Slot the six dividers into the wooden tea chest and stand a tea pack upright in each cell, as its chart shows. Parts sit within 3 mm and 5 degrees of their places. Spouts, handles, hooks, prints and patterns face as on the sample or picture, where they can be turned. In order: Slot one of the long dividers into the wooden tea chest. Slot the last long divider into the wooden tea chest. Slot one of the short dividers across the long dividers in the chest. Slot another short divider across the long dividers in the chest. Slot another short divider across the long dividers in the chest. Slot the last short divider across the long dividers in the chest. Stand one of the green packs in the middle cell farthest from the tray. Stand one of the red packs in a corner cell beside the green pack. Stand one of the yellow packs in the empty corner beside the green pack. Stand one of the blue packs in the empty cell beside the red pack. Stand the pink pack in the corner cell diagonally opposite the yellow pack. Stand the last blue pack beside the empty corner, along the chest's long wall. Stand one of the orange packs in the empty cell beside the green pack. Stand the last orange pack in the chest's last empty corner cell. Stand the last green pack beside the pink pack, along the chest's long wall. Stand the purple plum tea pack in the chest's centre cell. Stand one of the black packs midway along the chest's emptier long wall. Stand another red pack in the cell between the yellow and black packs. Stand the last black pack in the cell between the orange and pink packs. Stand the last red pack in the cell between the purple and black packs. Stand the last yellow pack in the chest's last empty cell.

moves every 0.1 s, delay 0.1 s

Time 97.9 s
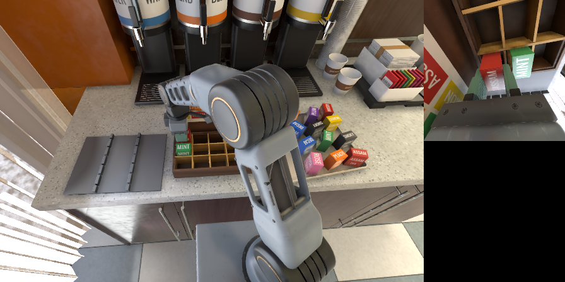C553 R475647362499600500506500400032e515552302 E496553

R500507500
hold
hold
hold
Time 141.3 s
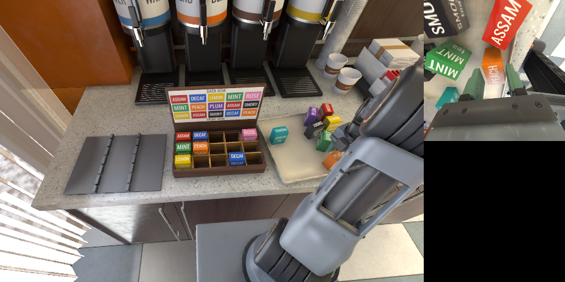C553 R608649342500600500542500409041e565546292 E496553

hold
R500501500
hold
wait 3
R500493500
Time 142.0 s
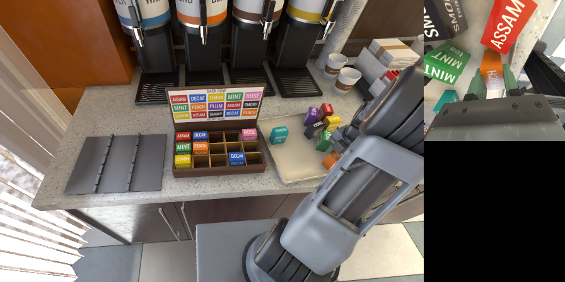C553 R608649342500600500542500409032e566546292 E496553

R500484500
R500468500
R499457500
R495455500
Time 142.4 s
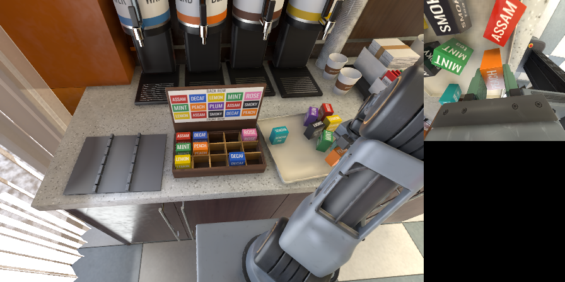C553 R608635342500600500542500409032e562543287 E496553

R487462500500501500500
R469473500500503500500
R451482500500506500500
R438490500500510500500
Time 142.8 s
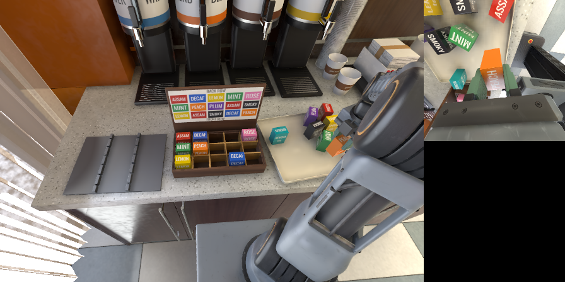C553 R593625342501600501536500407032e552538279 E496553

R433496500500512500500
R431500500499512501500
R431501499499512501500
R431501499500512501500
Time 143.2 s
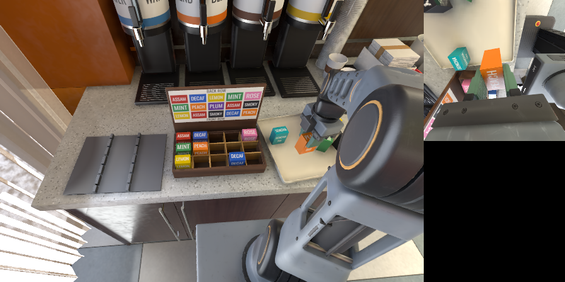C553 R569624342501600500521500402032e543536271 E496553

R431501500500512501500
R436505500500510501500
R445510500500507501500
R462513500500504501500
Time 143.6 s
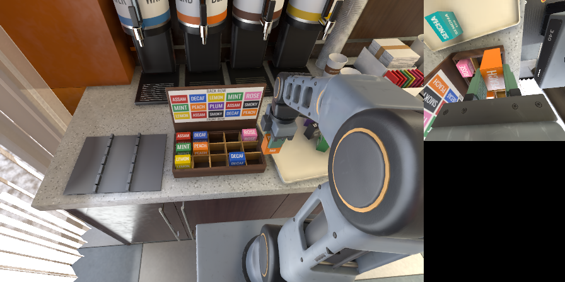C553 R542626342501600500508500400032e541536267 E496553

R479513500
R492509501
hold
hold
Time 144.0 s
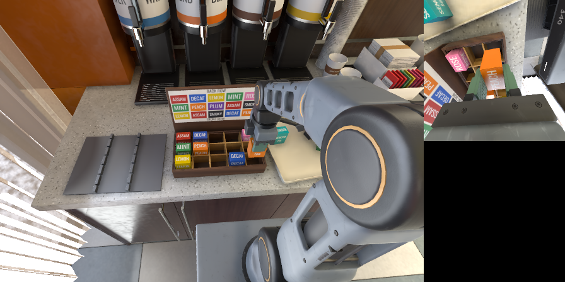C553 R537630342500600500506500400032e540536270 E496553

R501500500
hold
R500500500
R500504500
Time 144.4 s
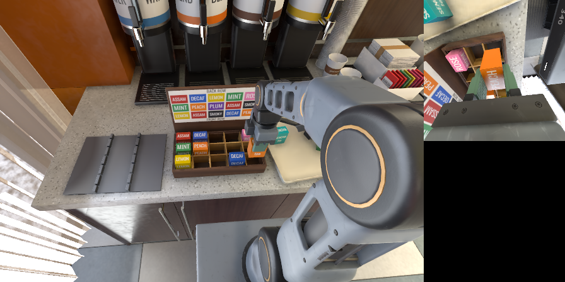C553 R537630342500600500506500400032e540536270 E496553

R500511500
R500520500
R500528500
R500531499
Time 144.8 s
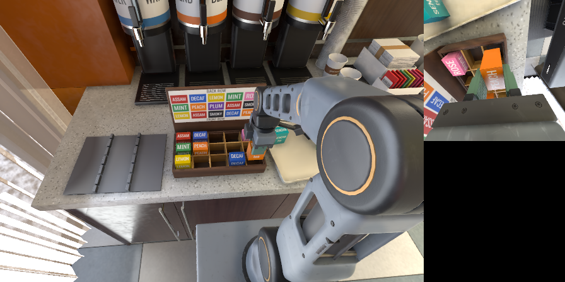C553 R537638342500600500506500400032e540537274 E496553

R500529500
R500525500
R500518500
R500511500501500500506
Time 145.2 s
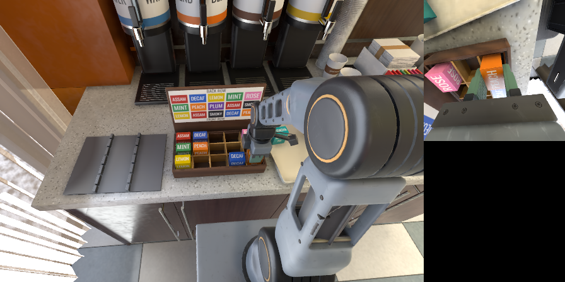C553 R537648342500600500506500400032e540538282 E496553

hold
hold
hold
hold
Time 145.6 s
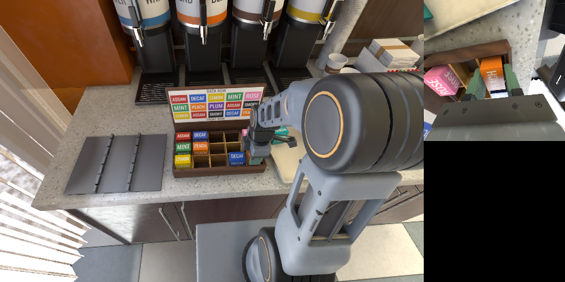C553 R537649342500600501506501400038e540538283 E496553

hold
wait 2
R500493500
R501484500500501500505
R507476502500503500500
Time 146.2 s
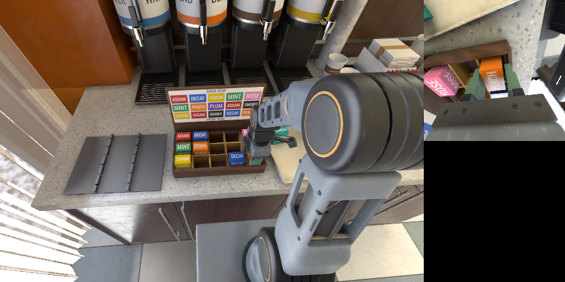C553 R537647342500600501506501400038e540538280 E496553

R516472504500508500500
R531477510500521500500
R544484514499534500500
R551493516499543500500
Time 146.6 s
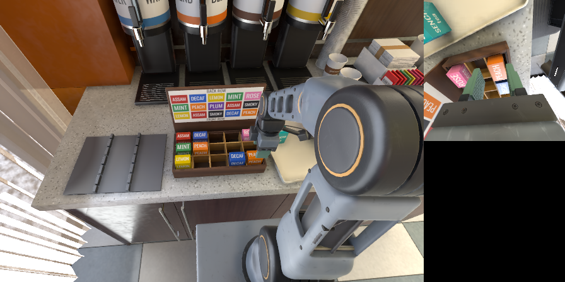C553 R546637345500600501485501401043e542537277 E496553

R552497516500548500500
R551500515500549500500
R552500516500550499500
R551501516500549499500
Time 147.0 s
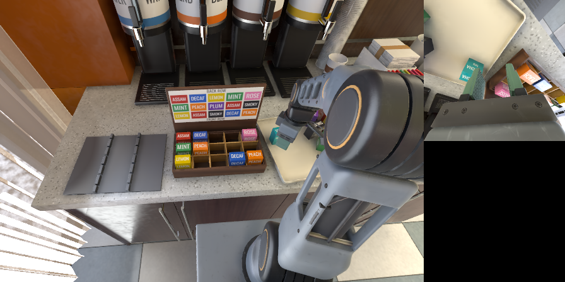C553 R567636351499600500427499432043e548539284 E496553

R551501516500550499500
R551501516500550499500
R551501515500548499500
R551503515500541500500
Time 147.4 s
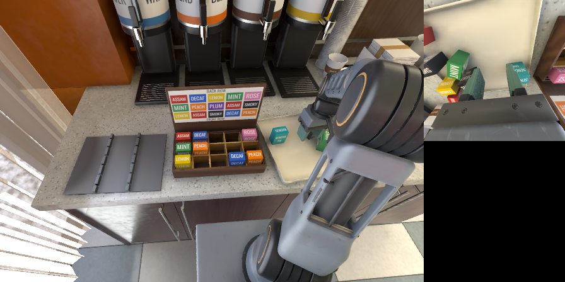C553 R589636358500600500400500497043e557544293 E496553

R548507515500532500500
R534510511500519499500
R519511506500508499500
R507507503
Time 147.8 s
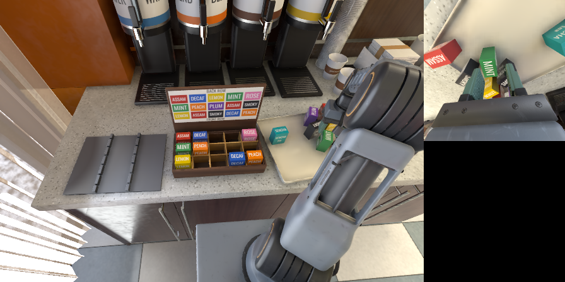C553 R606640363500600500407500536043e565549300 E496553

hold
R500501500500500500500
hold
R500501500
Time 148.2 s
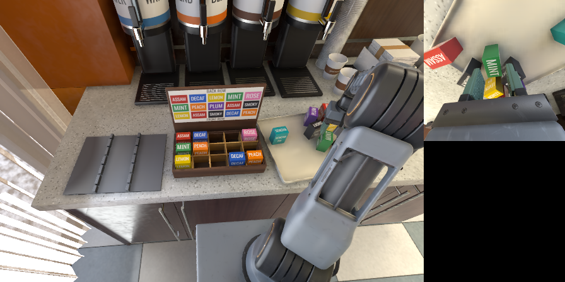C553 R607640363500600500407500536043e565550300 E496553

R502508502
R504515502
R504520502500501500500
R502520501500501500487
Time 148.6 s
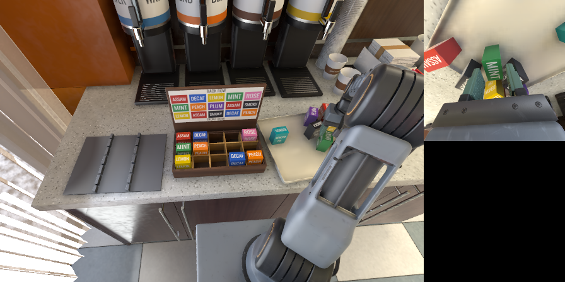C553 R608646364500600500407500537043e567552303 E496553

R500515500
R500508500
R500503500
hold
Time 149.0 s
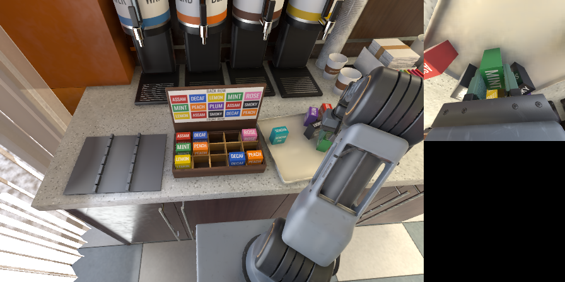C553 R608650364500600500407500537032e568554304 E496553

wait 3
R500494500
R500486500
R500472500
R499462500
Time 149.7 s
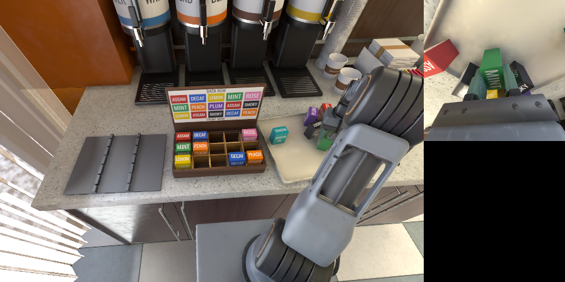C553 R608646364500600500407500537032e567552302 E496553

R498458500
R493461500500501500500
R480470500500504500500
R465478499500508500500
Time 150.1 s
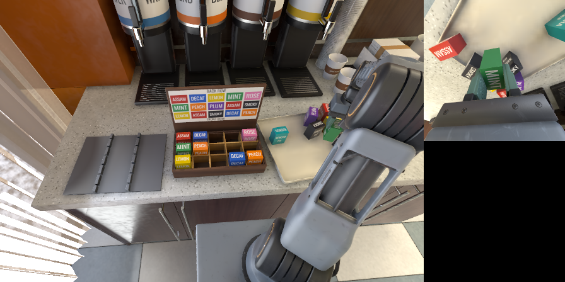C553 R606630364500600500408500538032e562547297 E496553

R450487498500515500500
R442493497500522500500
R437498496500526501500
R437500495500526501500
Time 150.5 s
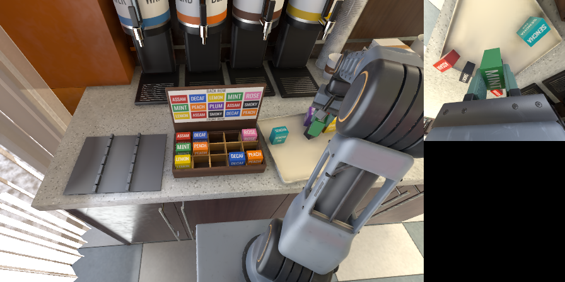C553 R582624363500600501422500563032e552541290 E496553

R437500495500527501500
R437500496500527501500
R437500498500527501500
R437501500500528501500
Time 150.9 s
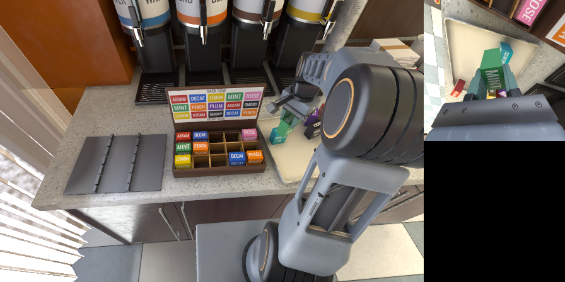C553 R556624361500600501451500587032e544539285 E496553

R436501502500529501500
R438502505500528501500
R445505509500522501500
R454509511500515501500
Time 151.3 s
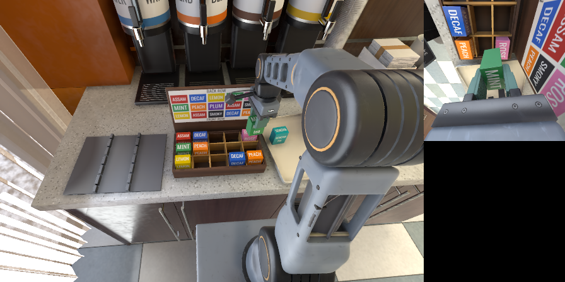C553 R531625363500600501487499599032e538539286 E496553

R469511509500508501500
R484512505
R495508502
R499503501500500500500
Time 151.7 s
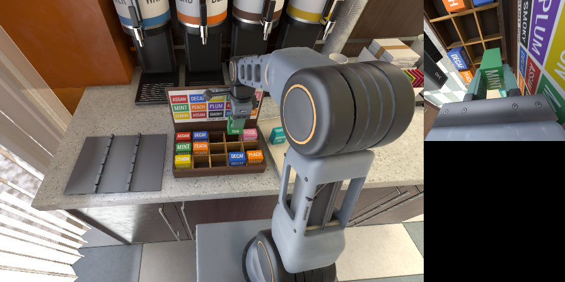C553 R522629365499600500494499600032e536541290 E496553

hold
R500500500
R500502500
R500507500500500499500
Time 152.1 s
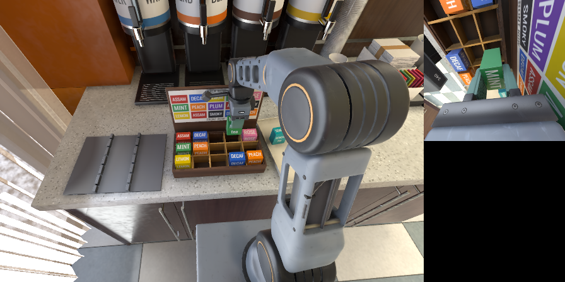C553 R522630365499600501494499600032e536541291 E496553

R499515501500500498500
R499523501
R499529500500500499500
R500530500
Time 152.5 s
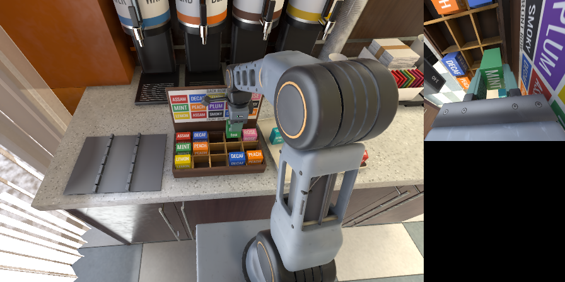C553 R522637366501600500494500600032e535543295 E496553

R500528500
R500521500
R500515499500500500506
R500507500
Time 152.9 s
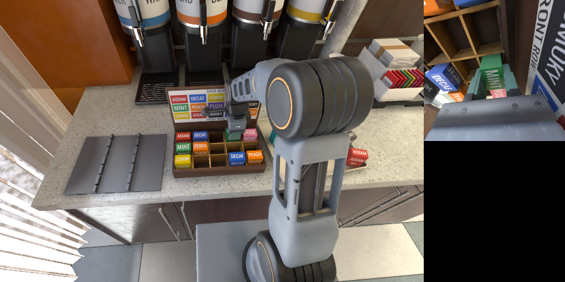C553 R522647365502600500494500600032e533545300 E496553

R500502500
hold
hold
hold
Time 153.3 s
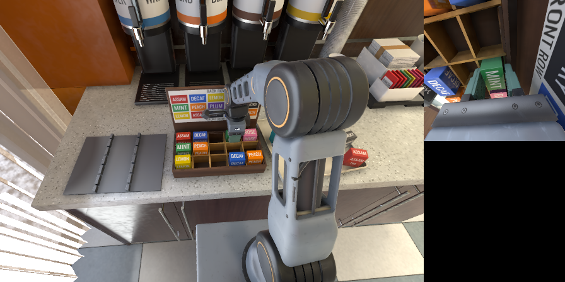C553 R521649365502600500494500600038e533546300 E496553

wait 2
R500493500
R501486500500500500505
R505476498500499500500
R511472495500497500500
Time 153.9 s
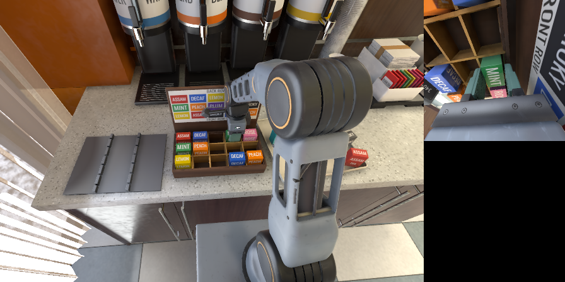C553 R522643365502600501494500600040e534544297 E496553

R526476491500490500500
R543484490500482500500
R556492496499476500500
R562497502499473500500
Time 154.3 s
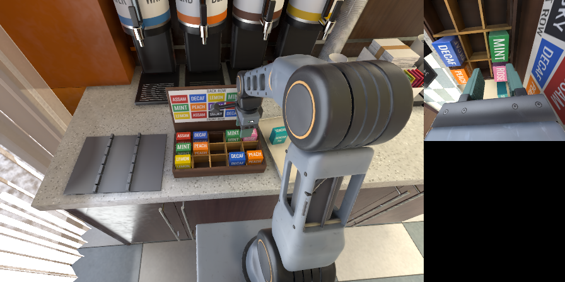C553 R535636362501600501476499597043e540541290 E496553

R564500510499472500500
R564500515500473500500
R563500520500474499500
R561500523500475499500
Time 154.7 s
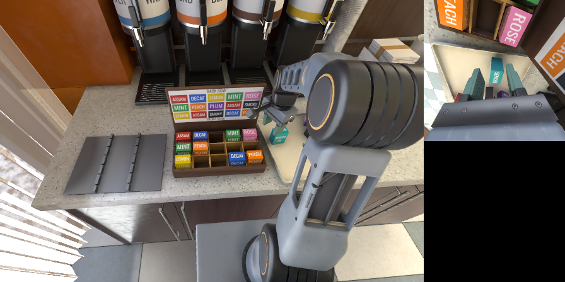C553 R561635366500600501441499581043e548543295 E496553

R559501527499475500500
R558501531499475500500
R556501536500474500500
R552502538501476500500
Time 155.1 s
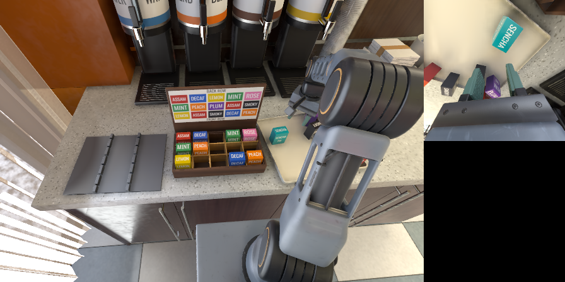C553 R588635380500600500414500551043e559552307 E496553

R545505539500481499500
R536508537500487499500
R522512527500493499500
R510512515501497500500
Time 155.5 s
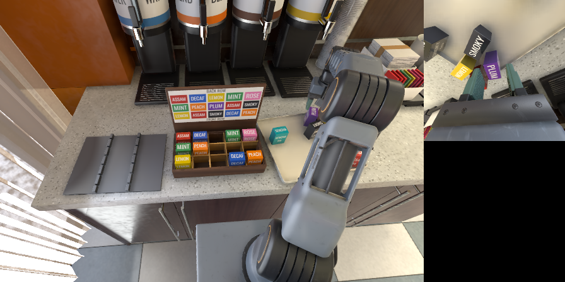C553 R603638393500600500405500532043e567567319 E496553

R503508506
R501503502
hold
hold
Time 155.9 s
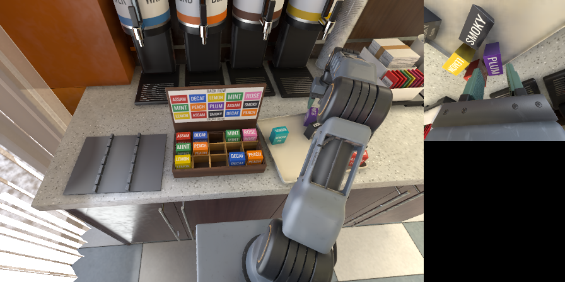C553 R604640395500600501405500531043e568569320 E496553

R500509500
R500517500
R500522500
R500520500500500500487
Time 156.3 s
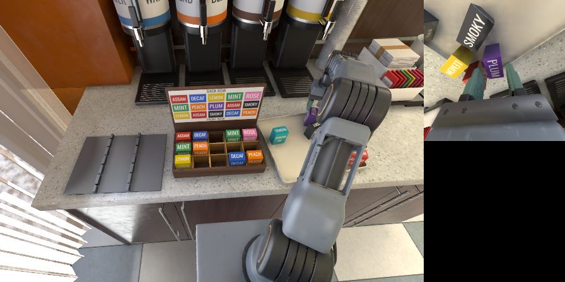C553 R604645395500600501405500532043e569570321 E496553

R500514500
R500508500
hold
hold
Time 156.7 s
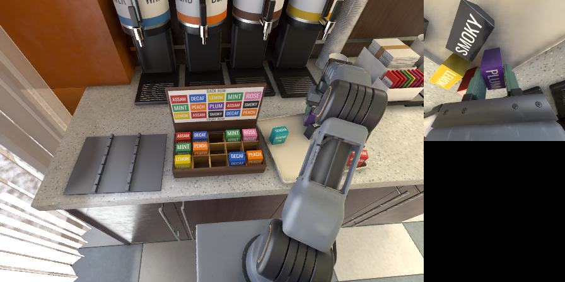C553 R604650395500600501405500532032e569572322 E496553

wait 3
R500494500
R500485500
R500469500
R499458499
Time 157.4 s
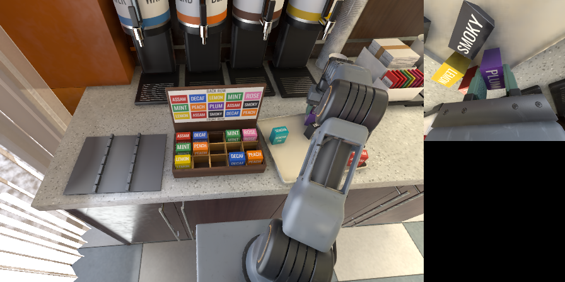C553 R604646395500600501405500532032e569570321 E496553

R497455498
R492462494
R478471484
R464481473
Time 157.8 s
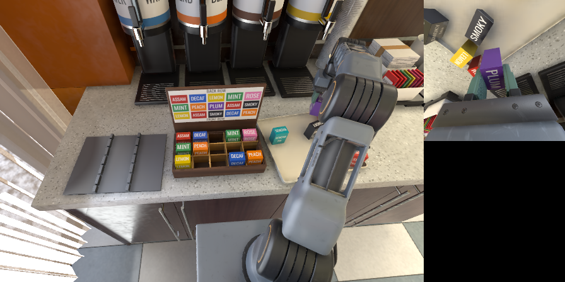C553 R602629393500600501405500532032e565561315 E496553

R452489466500501500500
R448495463499504500500
R445499463499513500500
R443500463500523500500
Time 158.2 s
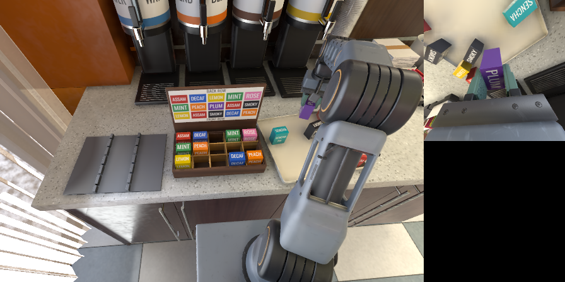C553 R582625379500600500407500536032e553547301 E496553

R442501465500532500500
R441501467500536501500
R440500468500538501500
R440500470500539501500
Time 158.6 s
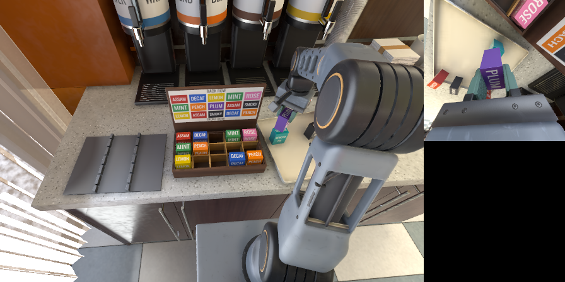C553 R555625363501600501436500577032e544539286 E496553

R438500472500541501500
R437500476500540501500
R436500480500532501500
R435501485499522501500
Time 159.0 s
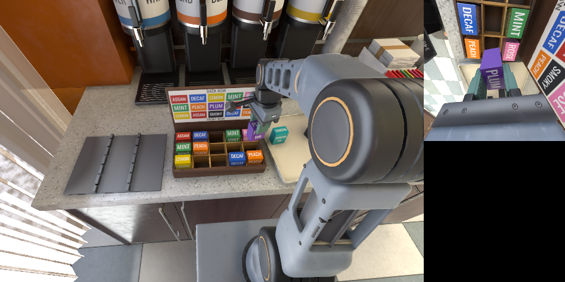C553 R532625354501600501480499598032e539537277 E496553

R441504493499511500500
R449508501
R466512504
R483513504500500501500
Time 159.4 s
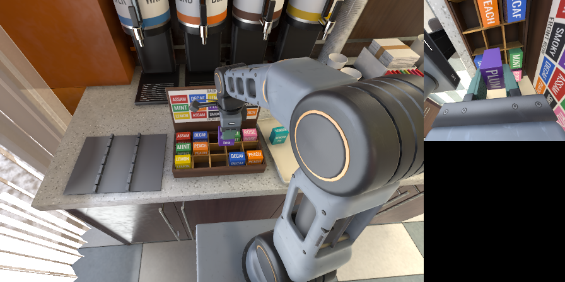C553 R510627351501600500494500600032e534538281 E496553

R494508503
hold
hold
hold
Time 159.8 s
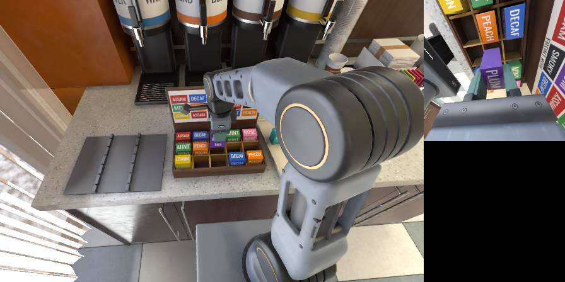C553 R507630352500600500494500600032e533539282 E496553

R500507500
R501516500500500501500
R501525500
R501529500
R500530500
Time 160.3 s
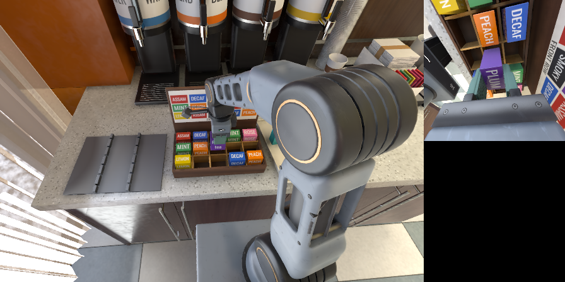C553 R507637352500600500494500600032e532540287 E496553

R500528500
R500522499
R500514500501499500506
R500506500
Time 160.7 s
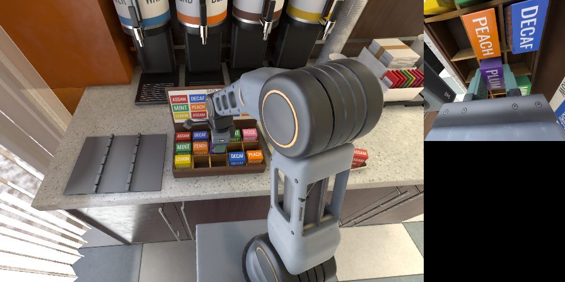C553 R507648352500600500494500600032e530542292 E496553

R500502500500500500500
hold
hold
hold
R500493500
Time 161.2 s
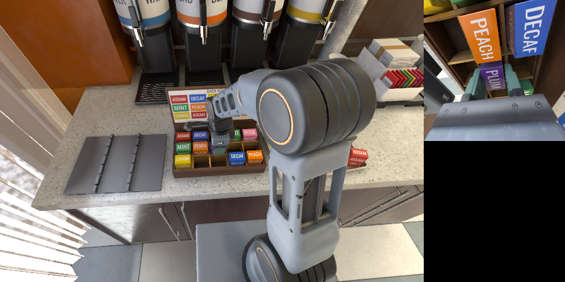C553 R507649352500600501494499600038e530542292 E496553

R501485500500500500505
R507476501
R515472504500499500500
R532476508500496500500
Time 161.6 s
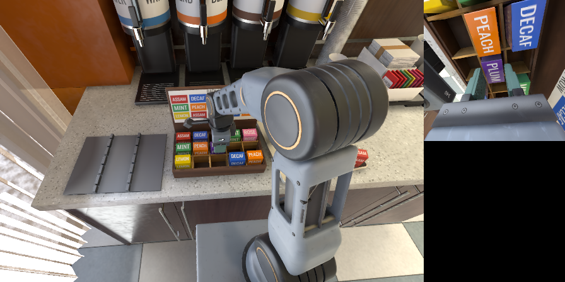C553 R509642352500600501493499600043e533540287 E496553

R549484512500494500500
R561492513500492500500
R565497513500491500500
R567499512500490499500
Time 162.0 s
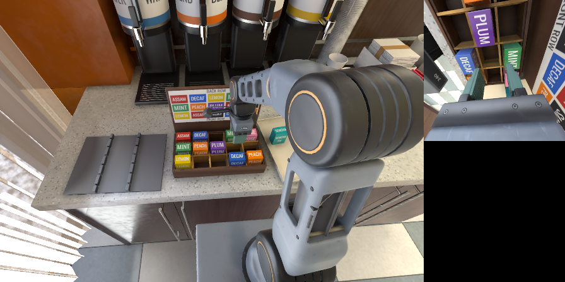C553 R533636358499600501483499598043e539539286 E496553

R567500513500490499500
R566501513500490499500
R567501514500490499500
R567501515500490499500
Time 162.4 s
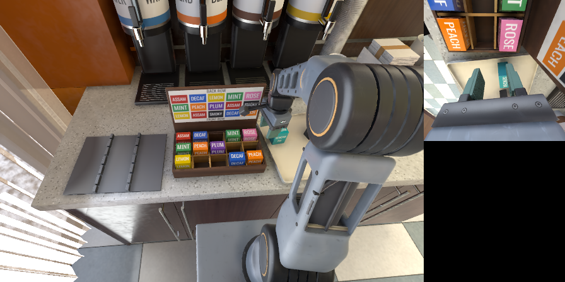C553 R560636363499600501469499595043e546541291 E496553

R567500517500490499500
R565501520500493499500
R564501522500496499500
R558505523
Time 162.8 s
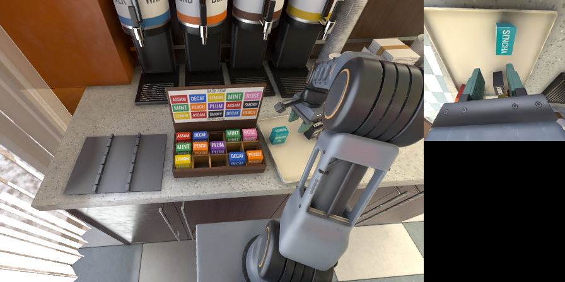C553 R584635369499600501460499592043e557548301 E496553

R549508522
R532512517
R517513510
R506509504
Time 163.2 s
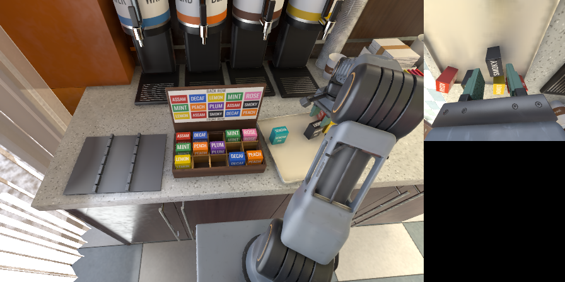C553 R601639377500600500459500591043e565555308 E496553

hold
hold
hold
hold
